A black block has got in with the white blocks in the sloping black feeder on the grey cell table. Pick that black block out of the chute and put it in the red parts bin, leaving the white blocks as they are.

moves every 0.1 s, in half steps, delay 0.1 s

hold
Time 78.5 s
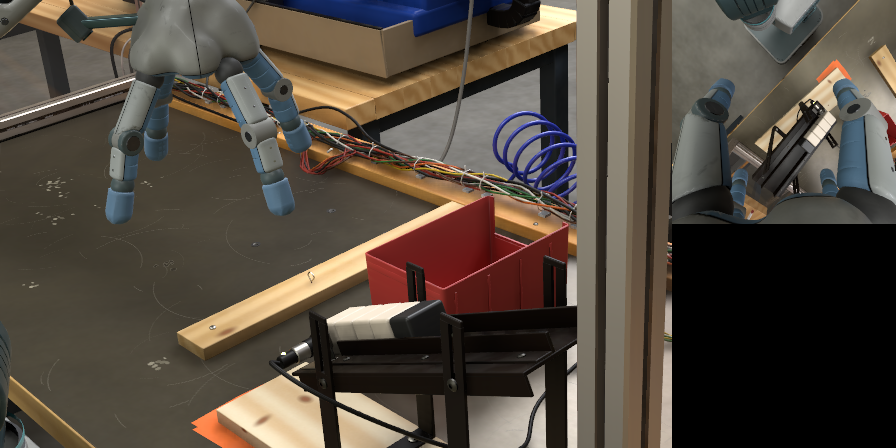C525 R466591472500600500577500564160t500407658i593500658m500593658r407500658e406563460

Ri503500499r497500499
Ri511500495r489500495
Ri518500490r482500490
Ri521500487r479500487
hold
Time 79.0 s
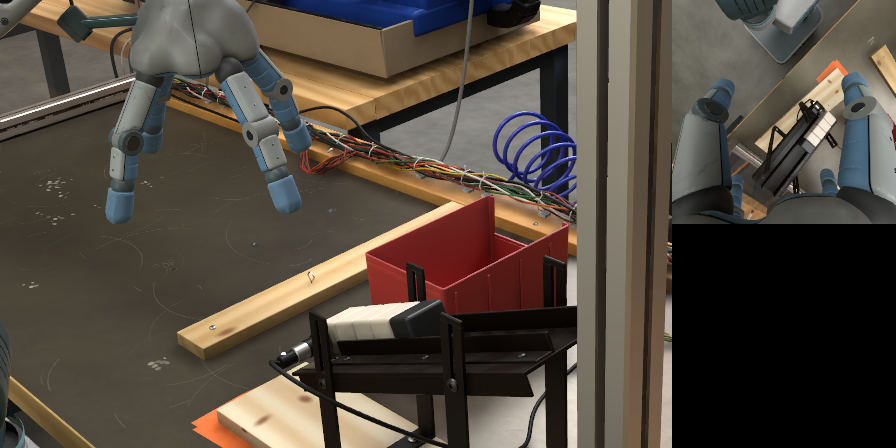C525 R466591472500600500577500564160t500407658i606500651m500593658r394500651e406563460

Ri512500491r488500491
Ri509500493r491500493
Ri507500494r493500494
Rt500501500m500499500
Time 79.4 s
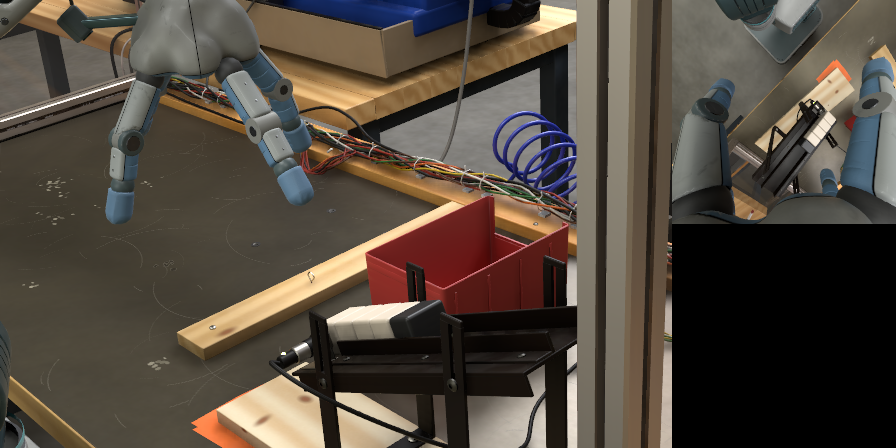C525 R466591472500600500577500564160t500407658i622500640m500593658r378500640e406563460

R509502505501500496500t500512500m500488500
R524508515503498487500
R539516528505496481500t500511499m500489499
R552524535508494478500t500511499m500490499
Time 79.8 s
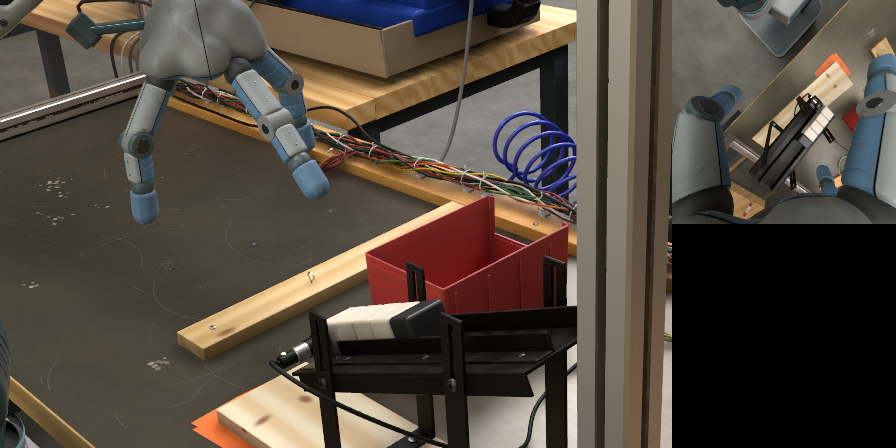C525 R470592475506600501576495565145t500418658i624500638m500582658r376500638e405563460

R561536543508492478500t500512500m500489500
R568548549506492477500t500513500m500488500
R564550545503498481500t500513500m500488500
R549540535500504487500t500512500m500488500
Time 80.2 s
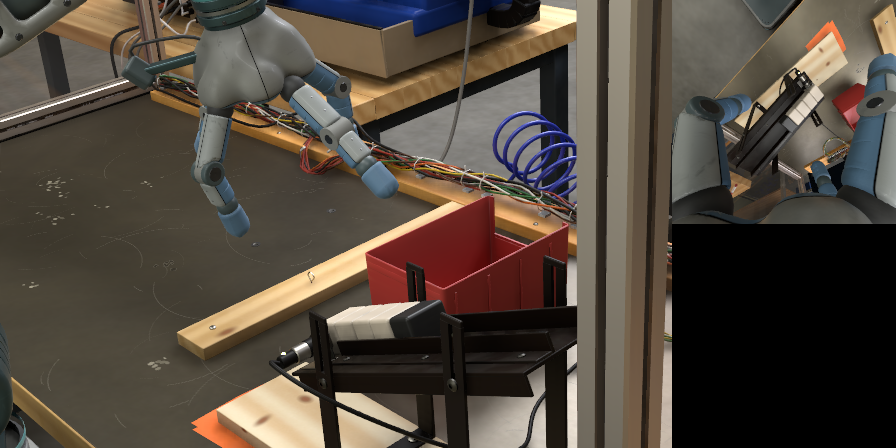C525 R484601484521598506571480568117t500433657i624500638m500570658r376500638e405563461

R535532529498508490500t500512500m500488500
R531530523496510492500t500512500m500488500e495500584
R531532523495508493500t500512500m500488500e503500568
R539546522488506495500t500512500m500488500e521502569
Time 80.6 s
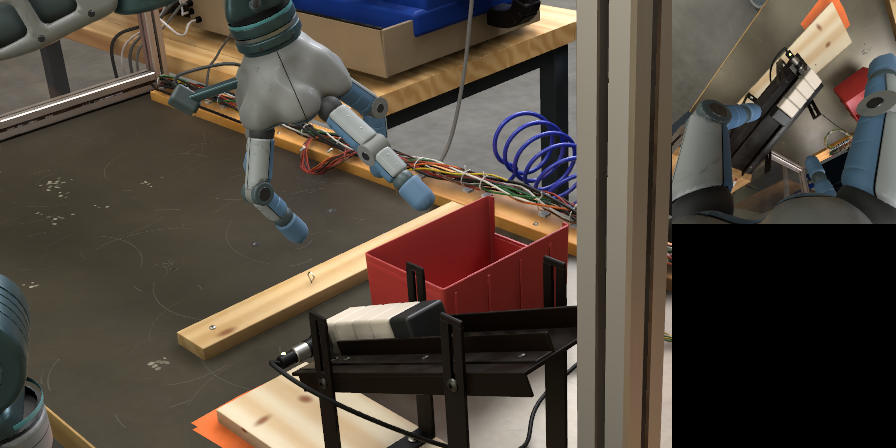C525 R492608490526596504574477564087t500449657i624500638m500555658r376500638e406563474

R546562525484502497500t500505500m500488500e538506570
R543566523482498500500t500505500m500495500e545510561
R535558511482498503500m500494500e546512548
R522544502485498506500t500505499i499500501m500494498r501500501
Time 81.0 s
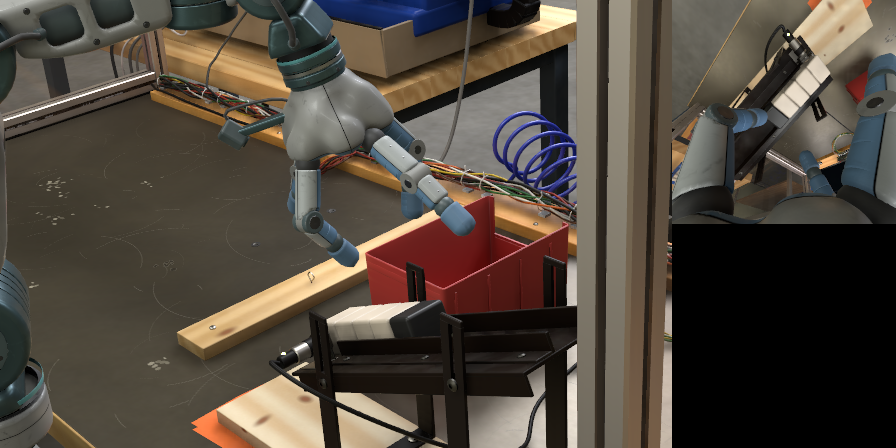C525 R501620494527596494574484566067t500458657i624500638m500544658r376500638e413564487

R513532500489500504500t500501500i500500501m500497500r500500501
R506516499493500502500m500499500
R501504498
hold
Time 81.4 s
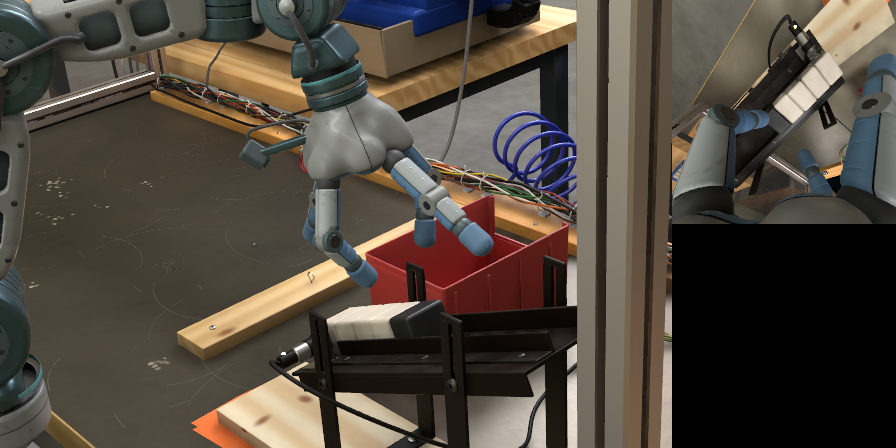C525 R504626494524596488574490567061t500460657i624500638m500541657r376500638e419566492

hold
R505518494496502505500
R511536486492504509500
R517548483492506509500
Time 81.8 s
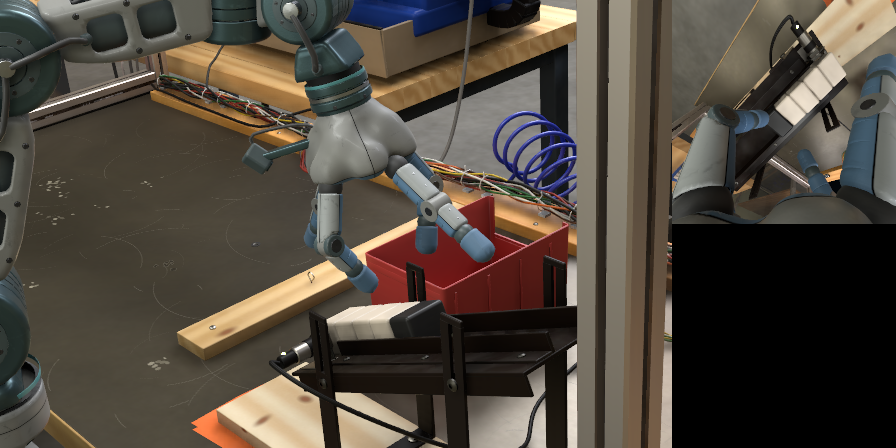C525 R504628493521597485575493566062t500460657i624500638m500541657r376500638e421567492

R515550482492506506500
R511542486495502503500
R508532491499500502500
R504516493
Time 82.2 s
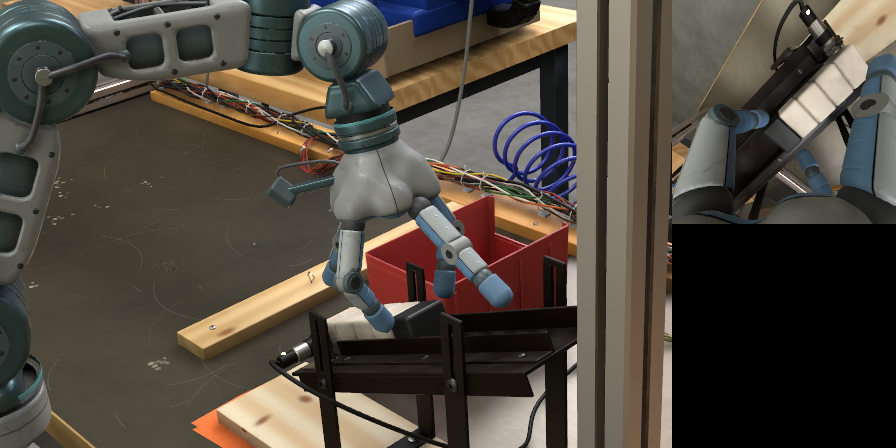C525 R507638490517597481576500565062t500460657i624500638m500541657r376500638e428570494

hold
R500500500
Rt500505500m500495500
hold
Rt500505500m500495500
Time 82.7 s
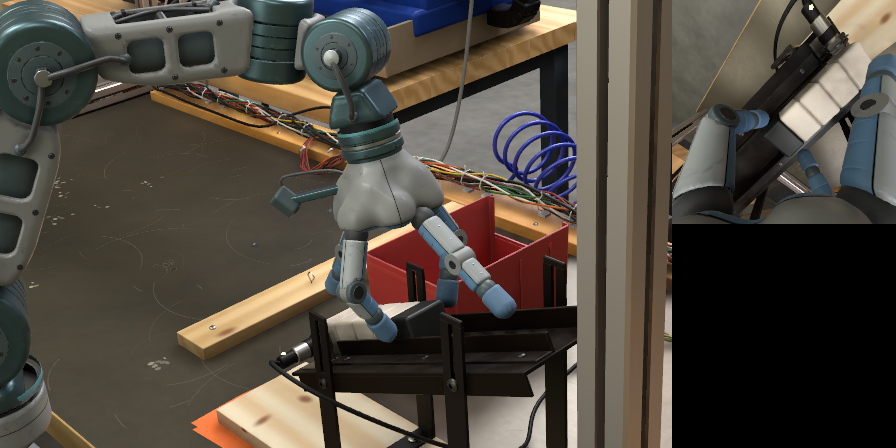C525 R508640489517597481577500564059t500461657i624500638m500540657r376500638e428570493

Rt500505500m500495500
Rt500505500m500495500
Rt500505500m500495500
Rt500503499m500496499
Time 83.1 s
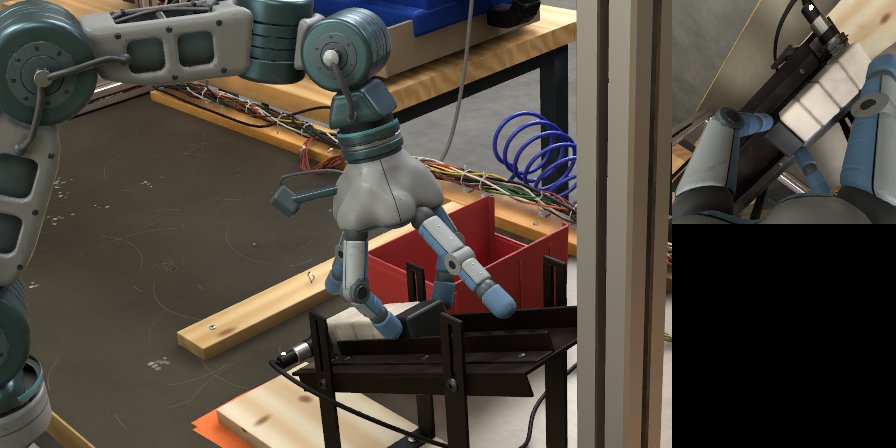C525 R508640489517597481577500564047t500468658i624500638m500534658r376500638e428570493

Rt500508496i497500502m500487495r503500502
Rt500513494i494500505m500478491r506500505
Rt500514494i493500506m500477490r507500506
Rt500514495i493500505m500476490r507500505
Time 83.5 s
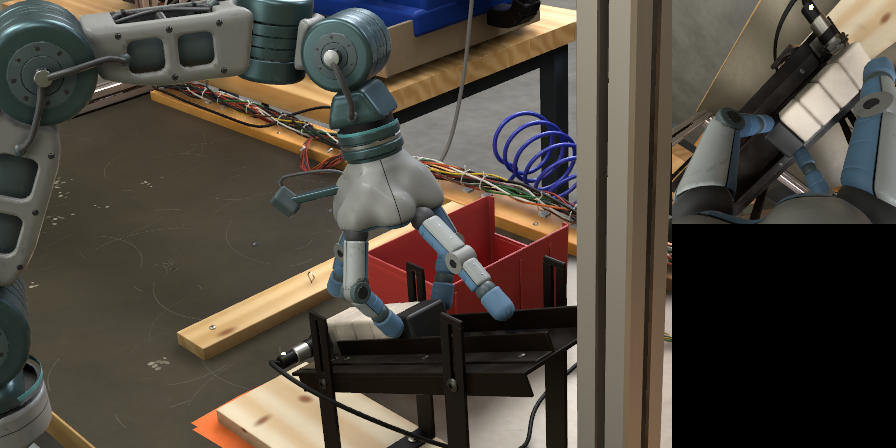C525 R508640489517597481577500564044t500469657i620500641m500533657r380500641e428570493

Ri493500505r507500505
Ri493500505r507500505
Ri493500505m500477490r507500505
Ri493500505r507500505
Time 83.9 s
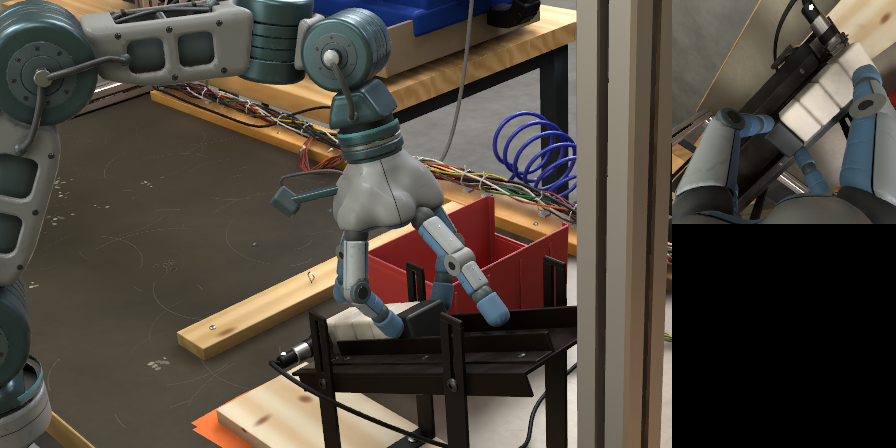C525 R508640489517597481577500564044t500469657i612500648m500532657r388500648e428570493

R499496502i493500504r507500504
R496484505i493500504r507500504
R492472509i494500503r506500503
R490462512i494500503r506500503
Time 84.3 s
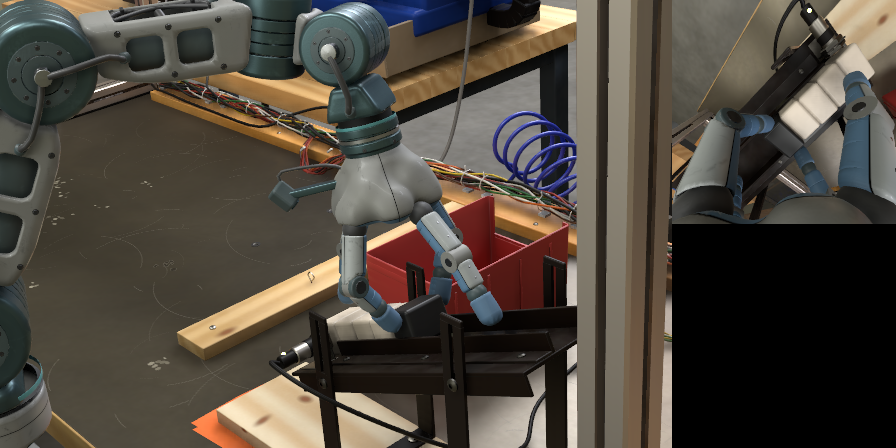C525 R507637490517597481577500564044t500469657i603500653m500532657r397500653e428570493

R487456515
R488452527502504494500
R491454542505508488500
R502464567507512482500
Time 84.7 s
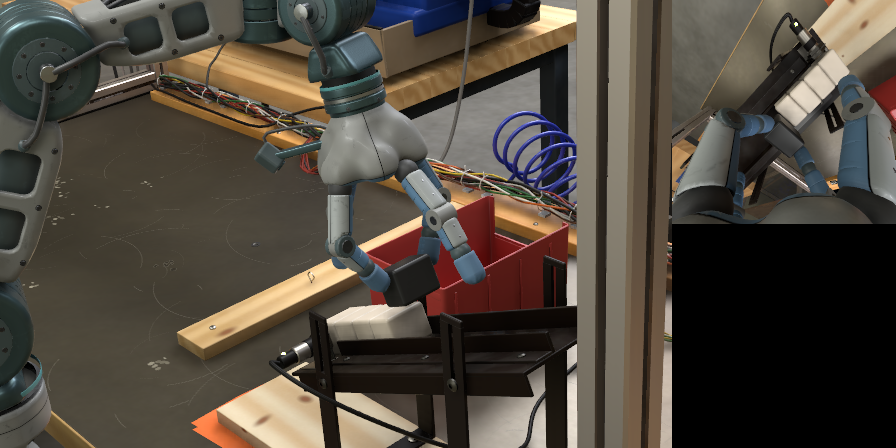C525 R505628495520596482578496563044t500469657i599500655m500532657r401500655e427570496

R517480589510516482500
R528496607514524480500
R535508615518530478500
R538514614521536478500
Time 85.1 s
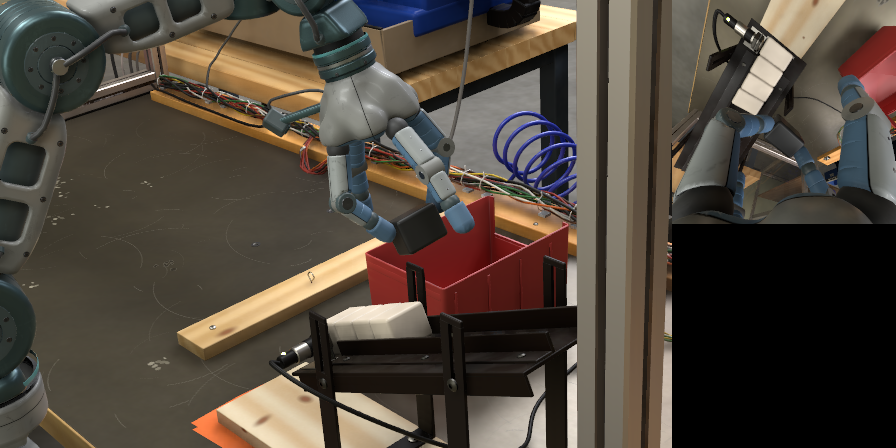C525 R510625515530594486585480550044t500469657i599500655m500532657r401500655e426571504

R540520614525540479500
R542526613529540480500
R541528607532540483500
R541528601534542484500
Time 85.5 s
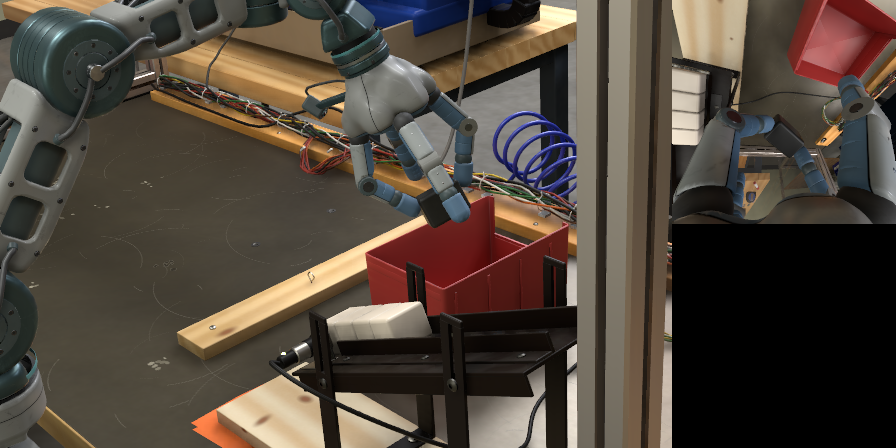C525 R518630539541591492590461517044t500469657i599500655m500532657r401500655e430577514

R541534601536542485500
R541538601537540487500
R540542598539538488500
R538546592536532491500
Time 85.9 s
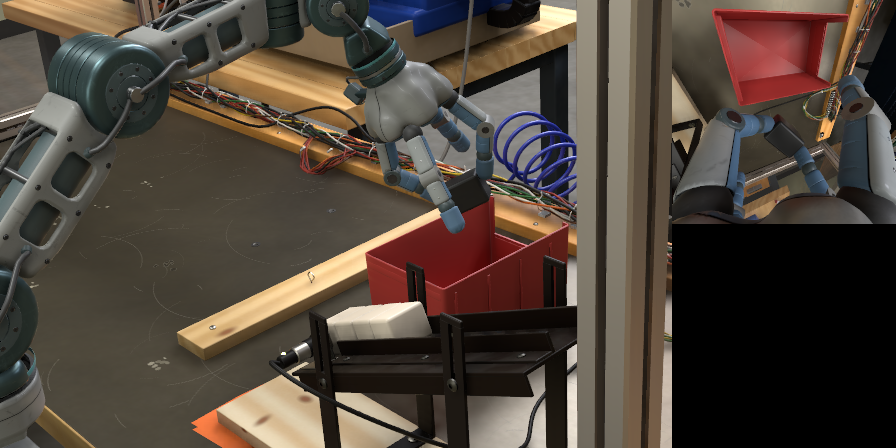C525 R527638560548588501586453478044t500469657i599500655m500532657r401500655e436586523

R535546583535528492500
R529542568528522495500
R523538553522514495500
R518532538515508497500
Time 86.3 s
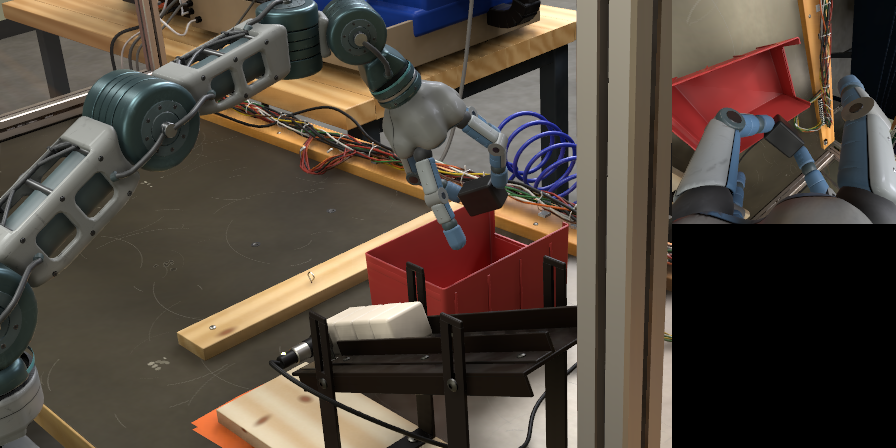C525 R533648577553584510577458452044t500469657i599500655m500532657r401500655e440599531

R513522521510506498500
R507510511
R502502504
hold
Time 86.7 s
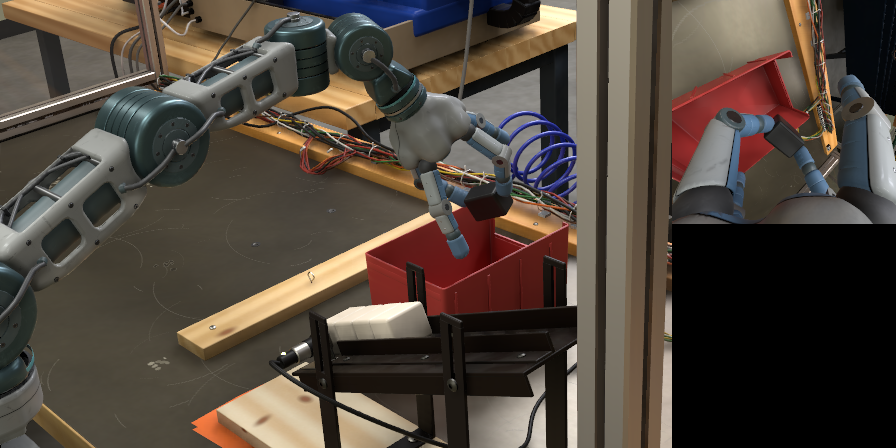C525 R535652582554583513574460446044t500469657i599500655m500532657r401500655e442605533

hold
R501516498499500502500
R501534496496500505500
R501552496496500507500
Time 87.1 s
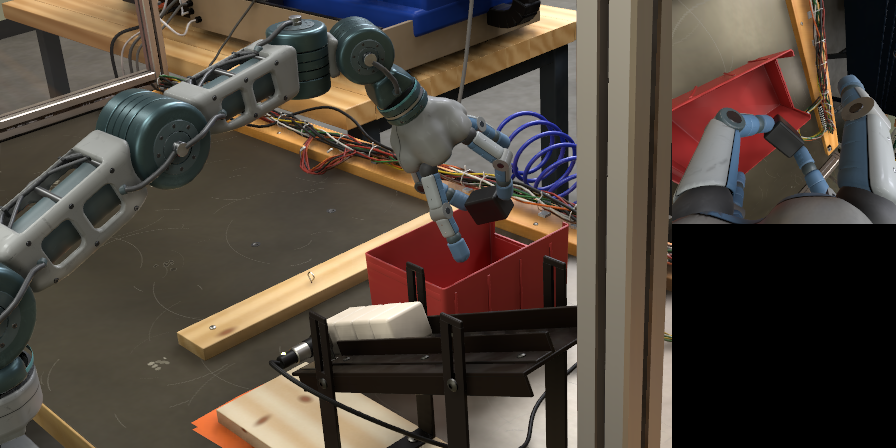C525 R535654581553584512575460447044t500469657i599500655m500532657r401500655e442605533

R498562499496500507500
R500566497496500505500
R500568500497500503500
R500568500499500502500
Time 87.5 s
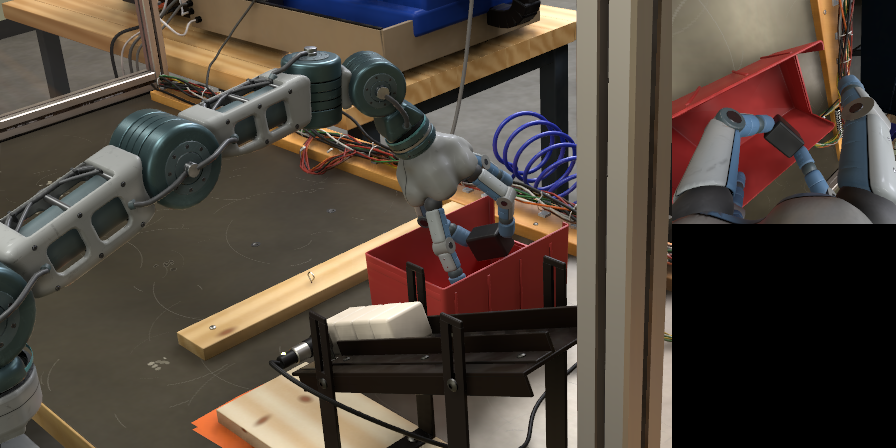C525 R535668581549586510577462448044t500469657i599500655m500532657r401500655e444612535

R500568500i499500501m500476489r501500501
R500560500
R500550500
R500534500
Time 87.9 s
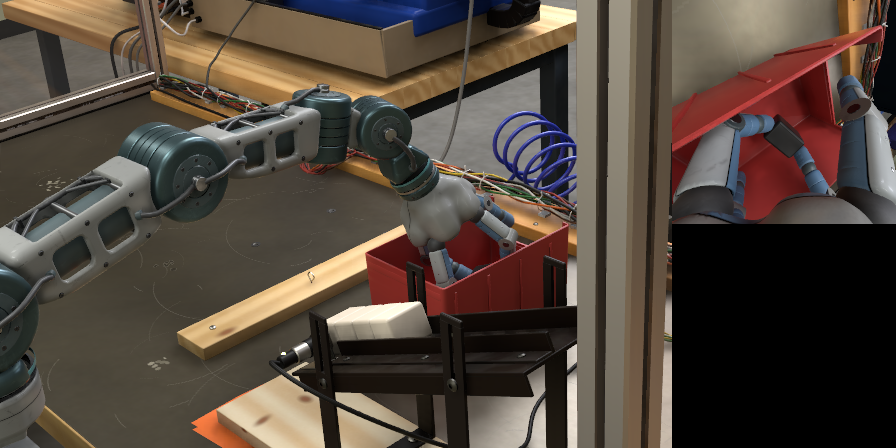C525 R535682581549587509577462448044t500469657i598500656m500532657r402500656e446616534

R498524499
R500510500
R500502500
hold
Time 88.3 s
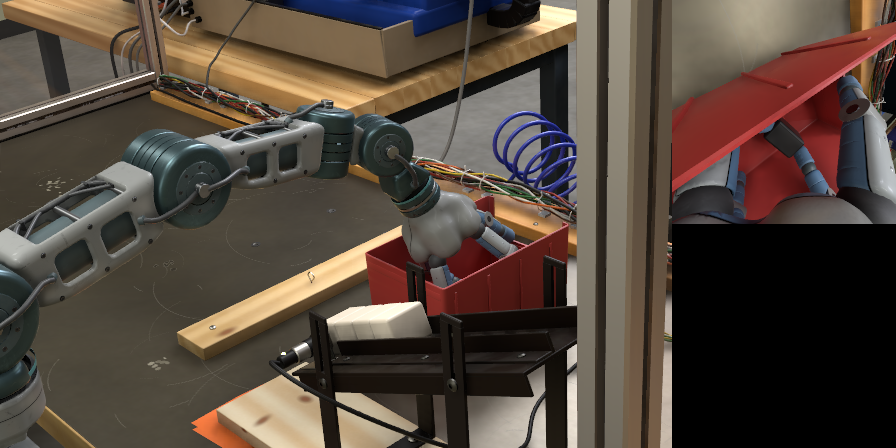C525 R535686581549587509577462448044t500469657i598500656m500532657r402500656e446618534

hold
Rt500507498m500488496
Rt500501500m500501500
Rt500498500m500502500
Rt500497500m500503500
hold
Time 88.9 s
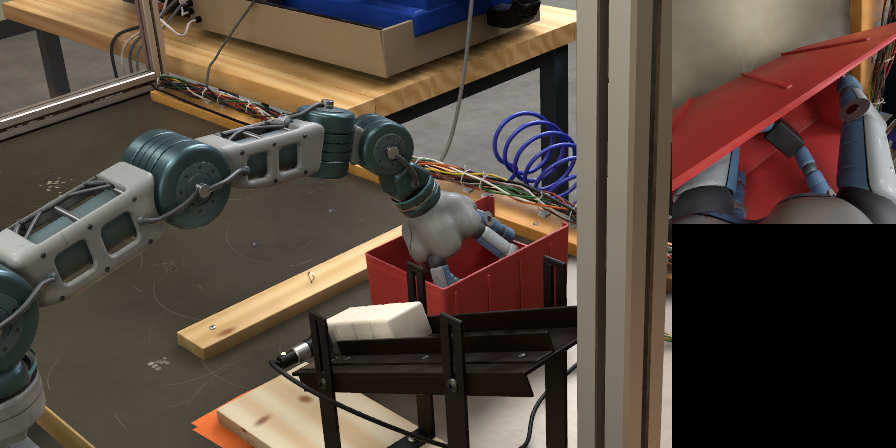C525 R535686581549587509577462448048t500468657i598500656m500534658r402500656e446618534

Rt500497500i511500494r489500494
Ri514500492m500501500r486500492
hold
R500488500
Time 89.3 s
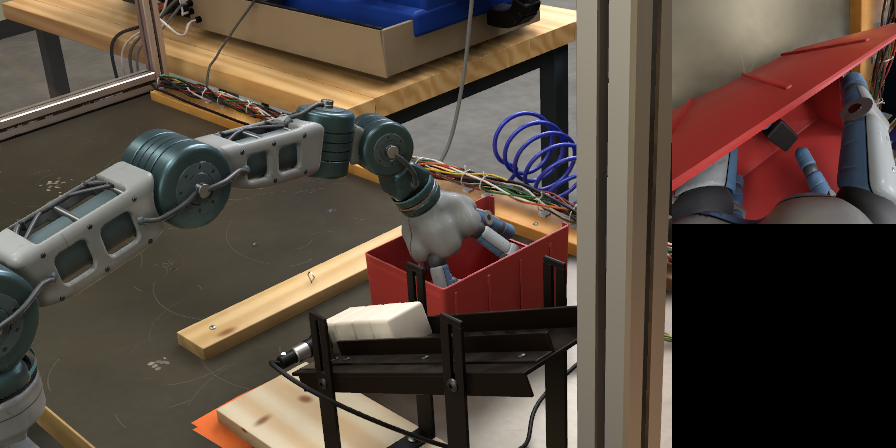C525 R535686581549587509577462448052t500464657i606500652m500536657r394500652e446618534

R500468500i503500498r497500498
R498444499i502500498r498500498
R498424499i507500495m500501500r493500495
R500412497501500498500t500499500i509500493r491500493
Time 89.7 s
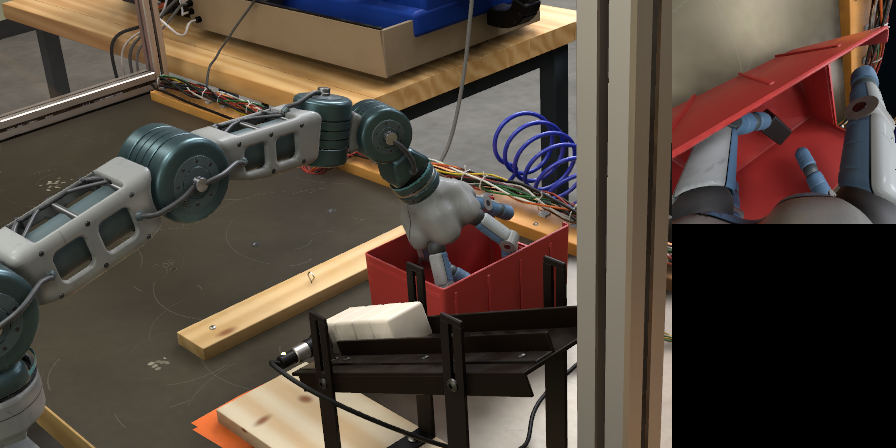C525 R535680581549587510577462448053t500464657i612500648m500536657r388500648e446615534

R498404499502500494500i509500493r491500493
R498404499505502491500i506500495r494500495e479442493
R496410499507502488500i504500496r496500496e479434485
R498424499507500488500t500488500m500512500e480442481
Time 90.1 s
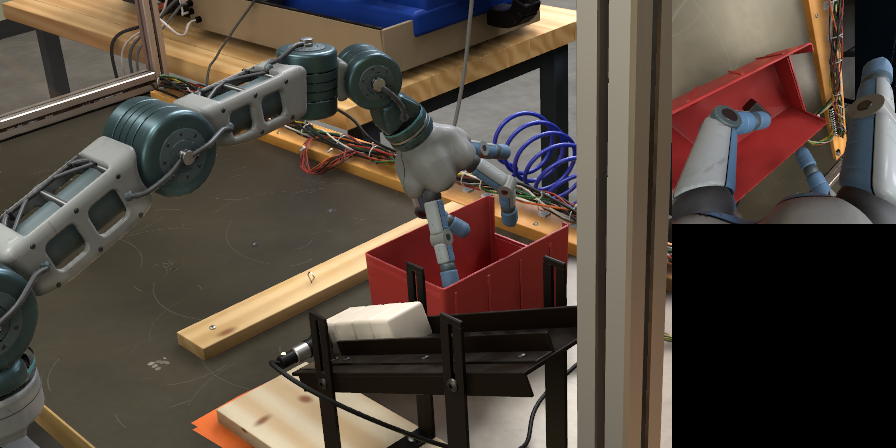C525 R535660581553584511575460447055t500463657i621500641m500537657r379500641e443606533

R501440496506500489500t500476500m500524500
R500460500505500494500t500467500m500533500
R499482502t500466500m500537500
Rt500471501m500531501
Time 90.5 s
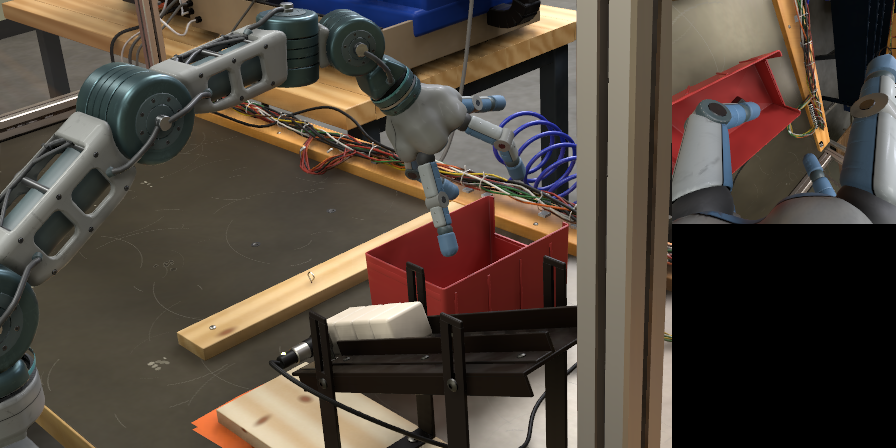C525 R535647581559580515572458445099t500440658i623500639m500558658r377500639e440596529

R500500500m500521500
Rt500489499m500513499
hold
hold
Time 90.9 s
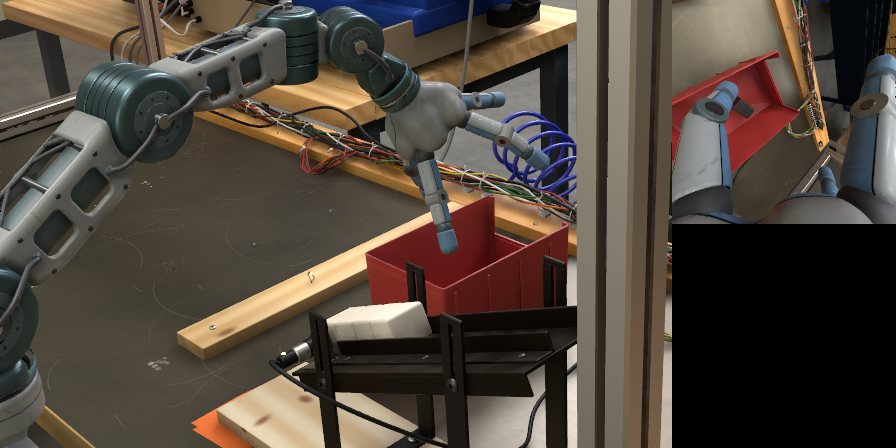C525 R535646581559580516572458445160t500410658i623500639m500590659r377500639e440596529

hold
hold
hold
hold
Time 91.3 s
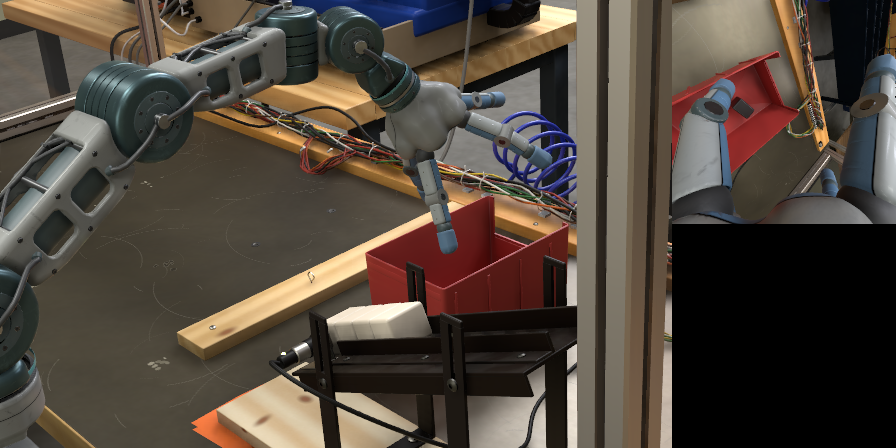C525 R535646581559580516572458445160t500407658i623500639m500593658r377500639e440596529

hold
hold
hold
hold
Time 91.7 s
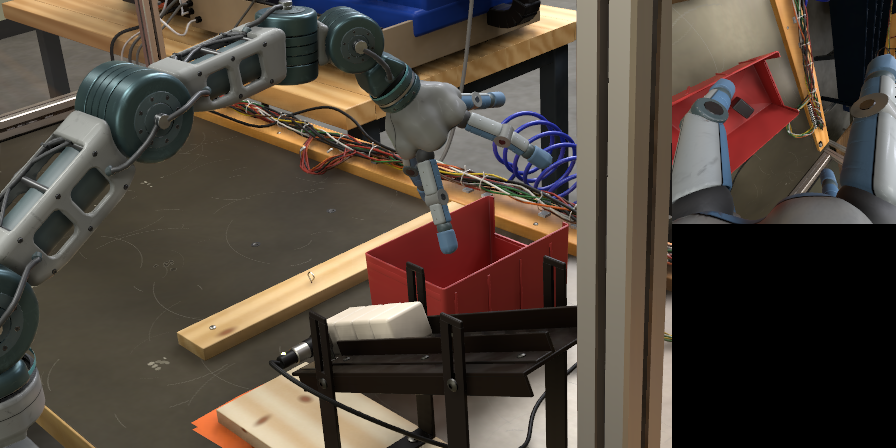C525 R535646581559580516572458445160t500407658i623500639m500593658r377500639e440596529

done
